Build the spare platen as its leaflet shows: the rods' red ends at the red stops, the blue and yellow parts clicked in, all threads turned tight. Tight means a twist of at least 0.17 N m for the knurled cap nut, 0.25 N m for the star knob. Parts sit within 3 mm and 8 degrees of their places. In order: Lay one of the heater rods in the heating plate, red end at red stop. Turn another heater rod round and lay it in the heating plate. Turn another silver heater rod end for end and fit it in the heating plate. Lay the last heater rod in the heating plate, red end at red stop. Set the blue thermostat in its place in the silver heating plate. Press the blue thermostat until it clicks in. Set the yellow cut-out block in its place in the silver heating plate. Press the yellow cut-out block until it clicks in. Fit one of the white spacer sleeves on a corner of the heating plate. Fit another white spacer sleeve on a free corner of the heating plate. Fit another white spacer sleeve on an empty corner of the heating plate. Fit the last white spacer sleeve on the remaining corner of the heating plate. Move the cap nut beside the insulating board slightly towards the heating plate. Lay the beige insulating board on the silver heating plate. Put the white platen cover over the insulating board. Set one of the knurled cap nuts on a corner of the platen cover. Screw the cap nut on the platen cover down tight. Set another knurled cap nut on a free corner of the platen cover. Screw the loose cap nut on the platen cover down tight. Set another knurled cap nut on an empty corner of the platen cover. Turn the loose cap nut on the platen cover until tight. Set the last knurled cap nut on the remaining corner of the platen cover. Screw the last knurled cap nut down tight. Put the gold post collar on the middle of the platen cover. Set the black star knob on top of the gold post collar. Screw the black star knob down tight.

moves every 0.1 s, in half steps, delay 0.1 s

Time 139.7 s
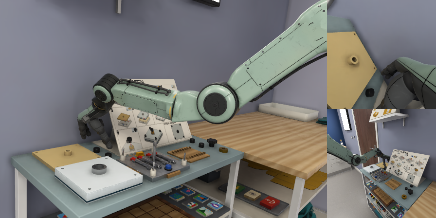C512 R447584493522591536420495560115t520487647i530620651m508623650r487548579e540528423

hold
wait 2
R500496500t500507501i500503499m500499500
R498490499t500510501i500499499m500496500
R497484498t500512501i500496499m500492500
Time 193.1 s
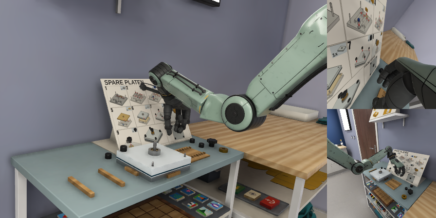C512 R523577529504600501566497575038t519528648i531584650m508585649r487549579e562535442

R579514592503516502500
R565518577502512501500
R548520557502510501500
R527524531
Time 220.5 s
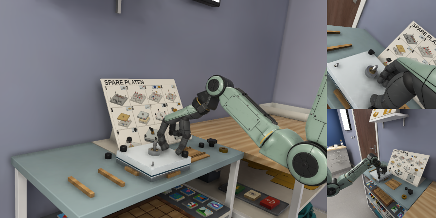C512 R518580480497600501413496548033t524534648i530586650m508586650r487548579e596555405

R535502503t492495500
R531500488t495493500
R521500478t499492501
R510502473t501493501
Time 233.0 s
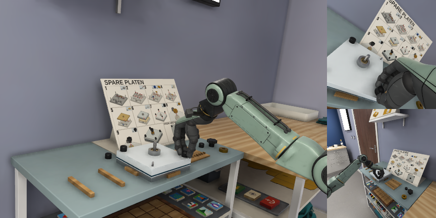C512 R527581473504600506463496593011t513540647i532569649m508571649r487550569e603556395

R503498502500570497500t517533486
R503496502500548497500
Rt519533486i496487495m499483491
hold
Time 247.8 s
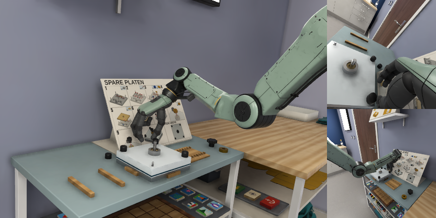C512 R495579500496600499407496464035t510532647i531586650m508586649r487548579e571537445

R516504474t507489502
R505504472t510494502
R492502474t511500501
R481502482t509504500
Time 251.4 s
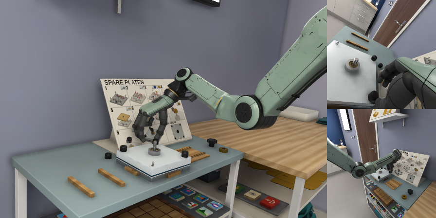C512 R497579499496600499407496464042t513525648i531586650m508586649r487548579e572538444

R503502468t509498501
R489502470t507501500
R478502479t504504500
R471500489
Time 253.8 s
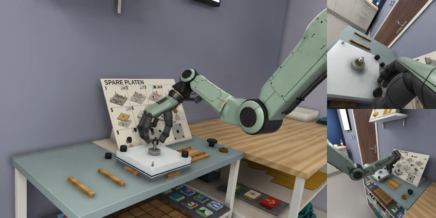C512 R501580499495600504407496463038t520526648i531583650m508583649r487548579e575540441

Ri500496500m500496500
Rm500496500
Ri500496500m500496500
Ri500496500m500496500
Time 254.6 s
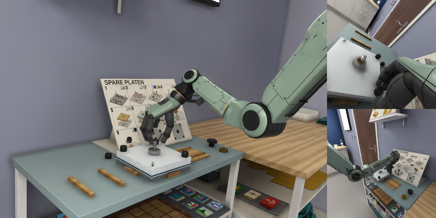C512 R501580499494600505406496465029t520525648i531574650m508573650r487548579e576541440

R498500499500564500500i500496500m500495500
R500500497500576500500i500501500m500498500
R501500498500574500500t500509499i499498499m500497498r500500499
R502500501502572501500t501520496i498493497m499492495r500500497
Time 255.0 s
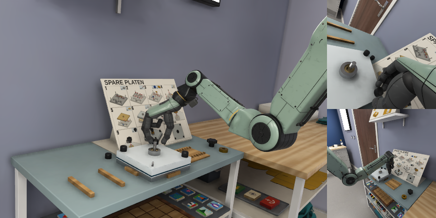C512 R501580499498600507403496523023t520529648i531572649m508572650r487548579e580548428

R500500503503570500500t503531491i498486495m499485492r500500496
R502500501501568498500t503528490i498485494m499485492
R502498501502566501500t503527491i497484495m499483493r500500497
R502498501502564501500r500500497
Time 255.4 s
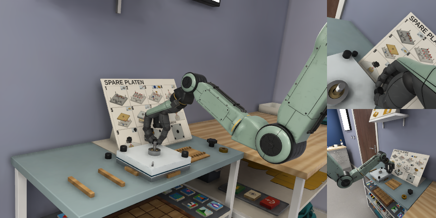C512 R501580499501600507423496564013t520537646i531569649m508571649r487548575e582551419

R502498501501564498500r500500497
R503500500501566498500i497485494m498483492r500501497
R503500500501568498500r500501497
R504500501498570499500
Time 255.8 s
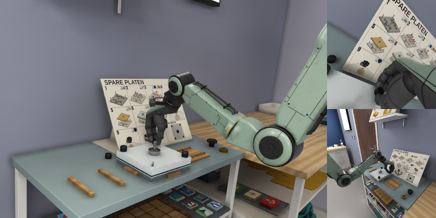C512 R500580499505600506463496593013t517537647i530568649m507570650r487549571e577550417

R504500501498572499500t507526490m500483491r500501497
R504498501501566498500
R504498501501540498500
R506498499t511526491r499502499
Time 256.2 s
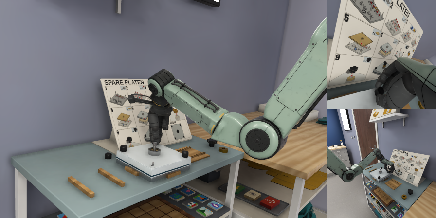C512 R500580499506600504505496600012t514538646i531567649m506570650r487550568e568547419

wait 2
R506498499t509519494i498490496m500487494
Rt502506499i499497499m500496499r500499500
Rt499500500i500501500m500501500
R504496498t500501500i499500500m500500499
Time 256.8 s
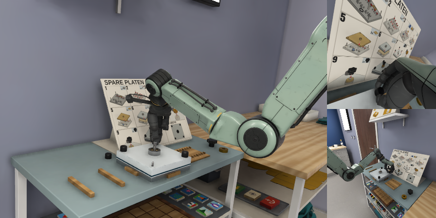C512 R500580499506600504506495600013t514537647i531568649m506571650r486552568e568547419

R504484498t501500500i499500500
R504468498497500498500i499499499m500499499
R499464492497492498500t500497500i500501499m500503500
R488468482498484496500t501493501i500508500m500509501r501499503
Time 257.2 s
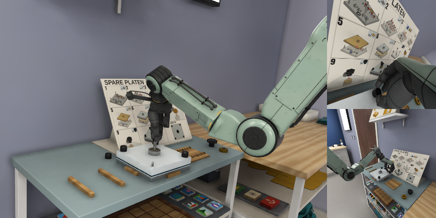C512 R501576499507600503506496600014t514537647i531568649m506571649r486551568e567546420

R471460465496466492500t503490501i500514501m501512500r501499506
R457448447491446491500t504492501i500513501m501510500r501497508
R445450436492434494500t504496501m501506500r500498508
R436460432491426499500
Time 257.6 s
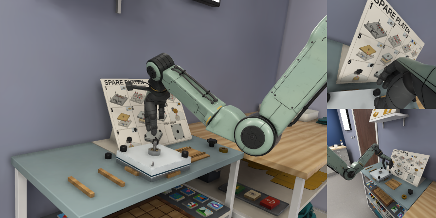C512 R494566490511599503474500597037t517527648i531582650m507583650r487549575e565545419

R431476435490424500500t502501501m501501500r500500503
R426490442492424504500r500500502
R426508452491424509500
R430520467493424510500
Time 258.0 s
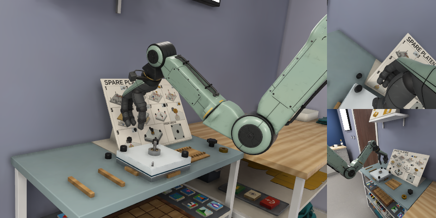C512 R478562476509600504426504567038t519527649i531584650m508585650r487548579e563544420

R441532487493426510500
R448540504493428510500
R459544520495436511500
R469546532495444511500
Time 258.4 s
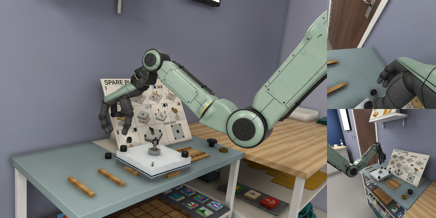C512 R465569474502600502401502517038t519528649i531584650m508585650r487548580e560540427

R478550534496450509500
R485554531498462506500
R492554524498476503500
R496542512
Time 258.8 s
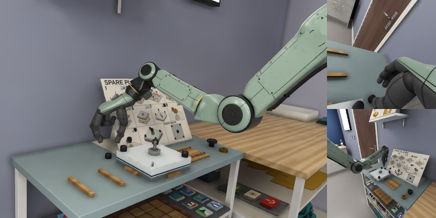C512 R460580481497600500401497483038t519528649i531584650m508585650r487548580e555534436

R500526503499498502500
hold
R502502501502500501500
hold
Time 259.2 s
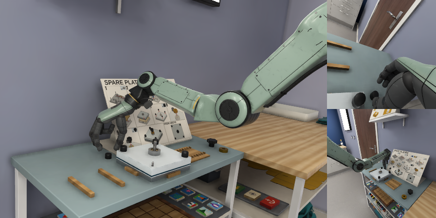C512 R460585482496600499402496480038t519528649i531584650m508585650r487548580e556534437

R500500500
R500506500
R500520500
R502530501t500504500i500497500m500497500
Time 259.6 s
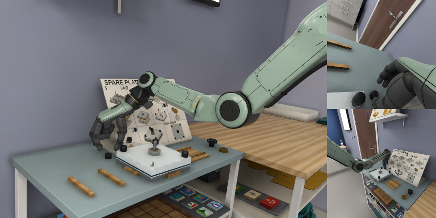C512 R460586482496600500402496480038t519528649i531584650m508585650r487548580e556534437

R502532501t500506500i500495500m500495500
R500524500i500495500
R500512500t500505500i500495500m500495500
Rt500505500i500495500m500495500
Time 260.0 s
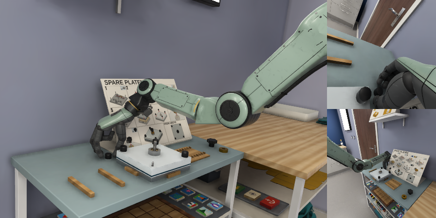C512 R460591482496600500402496480028t520532649i531579650m508580650r487548580e556534437

Rt500505500i500495500m500495500
Rt500506500i500495500m500495500
Rt500506499i500495500m500495500
Rt500507499i500494500m500495500
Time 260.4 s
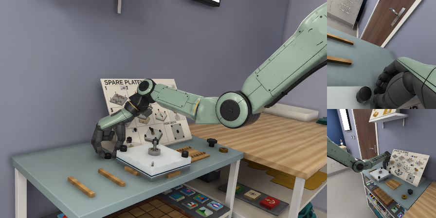C512 R460591482497600500402497480019t520536650i531574650m508574650r487548580e556534437

Rt500502499i499500500m500498500
Rt500509498i499497499m500498499r500500499
Rt501516495i498494497m499495497r500500497
Rt502523493i499490496m499492496r500500496
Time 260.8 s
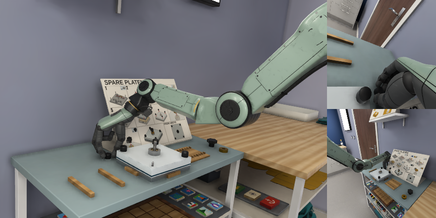C512 R460591482496600500402496480016t520537649i531573650m508572650r487548579e556534437

Rt502521493
Rr500500496
Rt503519494
Ri498490497r500500497
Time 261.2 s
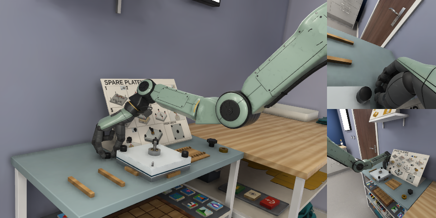C512 R460592482496600500402496480013t519540648i532572650m508572649r487548574e556534437

Rm500492496r500501497
hold
R500498500r500501497
R500488500
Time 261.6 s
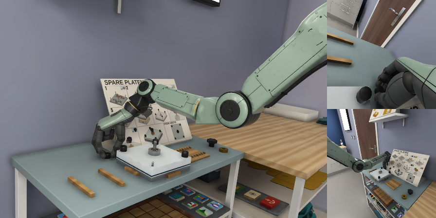C512 R460592482496600500402496480013t519540648i532572650m508572649r487549571e556534437

R500472497500492500500r500501498
R500456493503478500500
R505444486504466501500r500502498
R517432473506458505500
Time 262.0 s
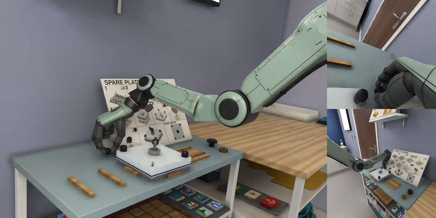C512 R460584481496600501405497470013t519540648i532572650m508572649r487550569e554532438

R530432465506464509500
R543452457501484513500
R553472454494500515500
R562486451491510516500
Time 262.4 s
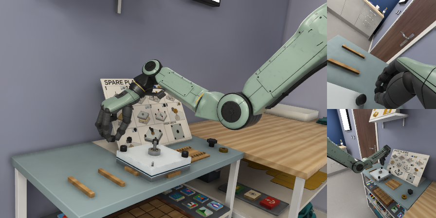C512 R467572473488599503413490452013t519540648i532572650m508572649r487551567e562539433

R573496447489516515500
R582504441490516510500
R588508435493506500500
R588510435497494488500
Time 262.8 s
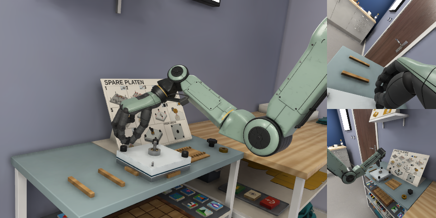C512 R483571461478598499410479462013t519540648i532572650m508572649r487551567e580550419

R578512440502482477500
R563514450502478474500
R541514468500482480500
R521512485499490487500
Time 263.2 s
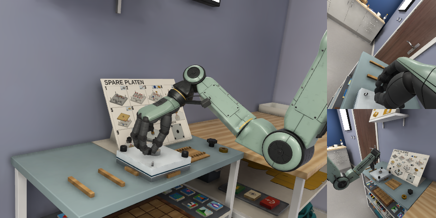C512 R500574448494600499414494450013t519540648i532572650m508572649r487551567e584552414

R507506493500496493500t504518494i497489496
hold
hold
R500510500
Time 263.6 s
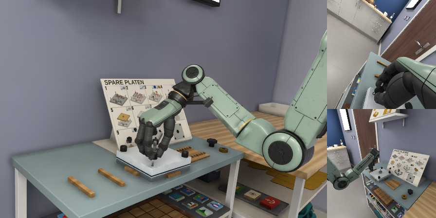C512 R501575447496600499415496448013t520539648i531572650m508572649r487551567e584552414

R500518500
R502520501
R500516500
R500510500
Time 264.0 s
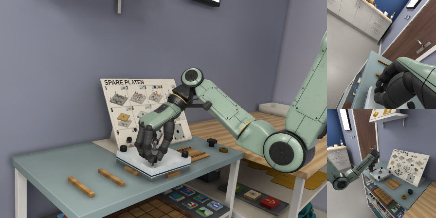C512 R501578447497600498415496448013t520539648i531572650m508571649r487551567e584553413

hold
hold
hold
R500502500
R500506500
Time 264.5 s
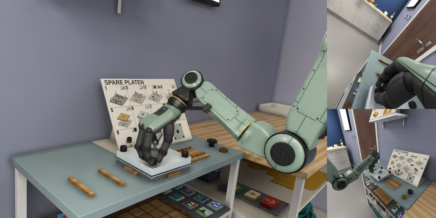C512 R501579447497600499415496448013t520539648i531572650m508572649r487551567e585553413

hold
R501502498499504502500
R501502498499522502500
R501502498500544500500
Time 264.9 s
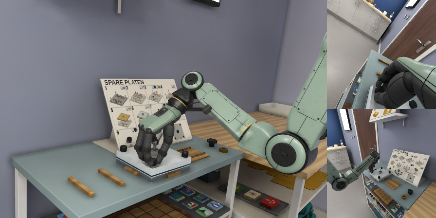C512 R501580447496600498411496454013t520540648i531572650m508572649r487551567e586553411

R501502498500562500500
R501502498500566500500t502514496i499492497m500495498
R501502498500546500500t501505499i500497499m500498499
R501502498502522501500t500499500i500501500m500501500
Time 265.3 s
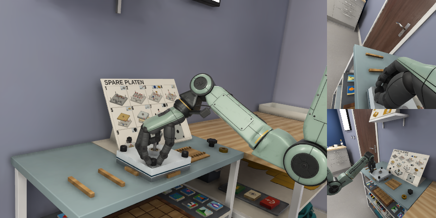C512 R501580447496600500400496494014t519539648i531572650m508572649r487551567e594555403

hold
Rt501499500i499501500
Rt501499500i500501500m500501500
Rt501497500i500503500m500503500
Rt501493500i500508500m500508500r500499503
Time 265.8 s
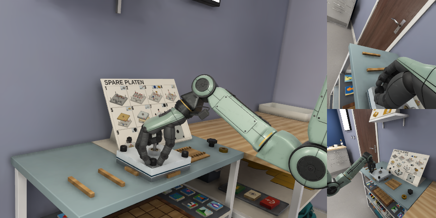C512 R501580447496600500400496497018t519537648i531574650m508574649r487551567e595556402

Rt500490500i500512500m500513500r500497507
Ri500509500m500510501r500497508
Rm500505501r500498508
R496498499r500500506
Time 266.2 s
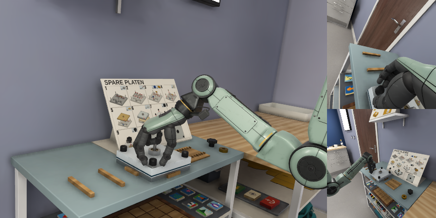C512 R501580447496600500400496497039t519528648i531585650m508586649r487548575e595556402

R478496489498500499500
R462496480
R461496482
R468498487
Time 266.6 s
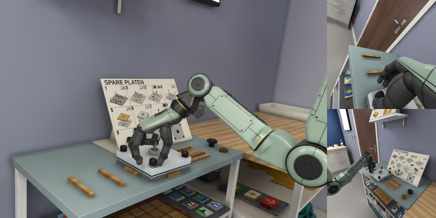C512 R496580444497600500400497497045t519522649i531586650m508586650r487549579e592555403

R471500499t500508499
R472502512t498510499
R479502522t495511499
R488502531t492509499
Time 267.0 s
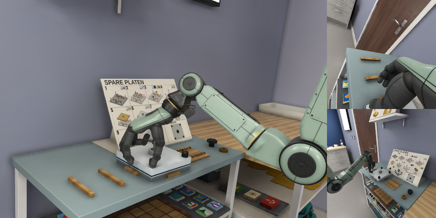C512 R490580444497600500400497498041t526526649i531586650m508586650r487549579e588554405

R503502534t490503499
R516500529t491498500
R526500519t493493501
R530500507t497491501
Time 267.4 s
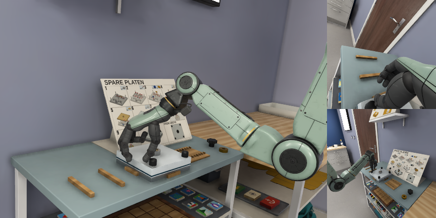C512 R491579450496600500400496498032t516535647i531586650m508586650r487549579e588554407

R527500493t500491501
R522502484t502492501
R514500478t505493501
R504500474t508496501
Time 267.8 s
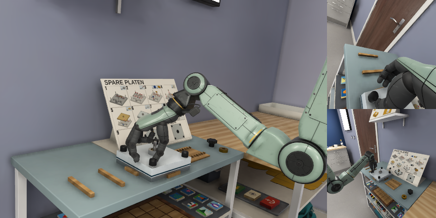C512 R496579449496600500400496497041t512526648i531586650m508586650r487549579e592555404

R493500473t509499501
R482500477t508502501
R474500489t506505500
R470500498t504508500
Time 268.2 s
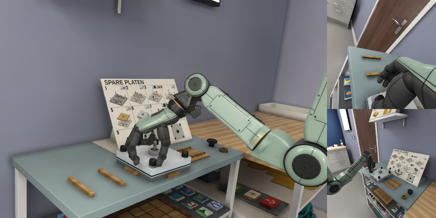C512 R495580444496600500400496497048t520519649i531586650m508586650r487549579e591555404

R473500510t501510499
R478500521t498511499
R487500528t494510499
R498500533t491506499
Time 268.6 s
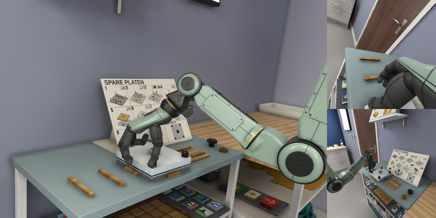C512 R490580445496600499400496498038t530529649i531586650m508586650r487549579e588554406

R513500529t488500500
R525500523t488494500
R530502509t490489501
R529502494t494486502
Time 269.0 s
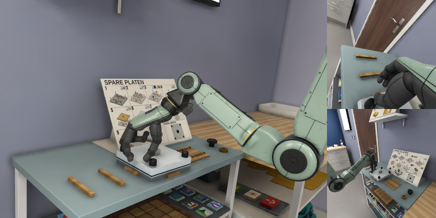C512 R492579451496600500400496498029t517537647i531586650m508586650r487549579e589554407

R523502482t499487502
R515502476t503488502
R504502474t507493501
R493500475t508497501
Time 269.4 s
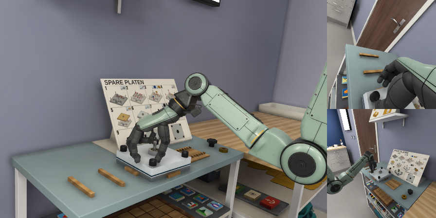C512 R497580447496600500400496497045t512522649i531586650m508586650r487549579e592555404

R481498482t507501500
R475500487t506505500
R473502500t504508500
R473500510t502511499
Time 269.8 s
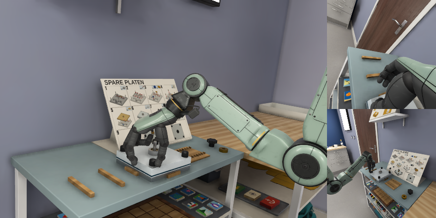C512 R493580443496600500400496497050t522516649i531586650m508586650r487549579e590555404

R478500521t498513499
R486500529t494512499
R501500533t491508499
R515500531t488503499
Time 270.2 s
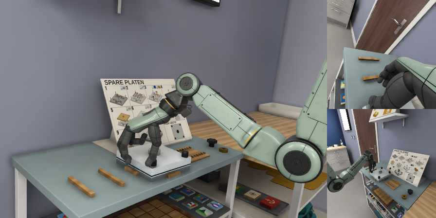C512 R489580447496600499400496498035t528532648i531586650m508586650r487549579e587554407

R526500521t489496500
R530502509t491491501
R528502495t495488502
R523502485t499488502
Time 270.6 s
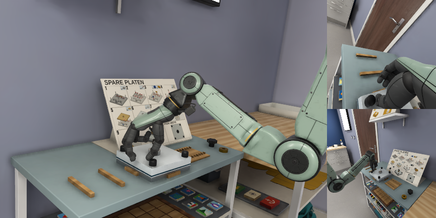C512 R494579450496600500400496498031t514535647i531586650m508586650r487549579e590555406

R516502477t503488502
R505502472t507490502
R493502473t510495501
R484502478t510500501
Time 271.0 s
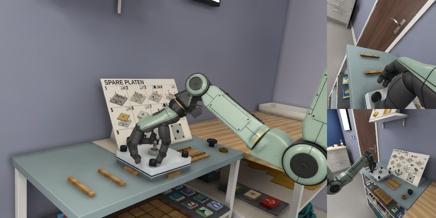C512 R496580446496600500400496497047t513519649i531586650m508586650r487549579e592555403

R477502488t508505500
R471500499t506508500
R475500511t502509499
R480500520t498511499
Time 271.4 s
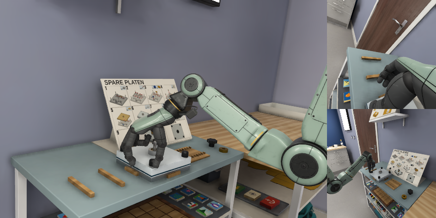C512 R492580443497600500400497497049t526518650i531586650m508586650r487549579e589555405

R489500529t494511499
R500500534t491507499
R515502531t489502500
R526502521t488496500
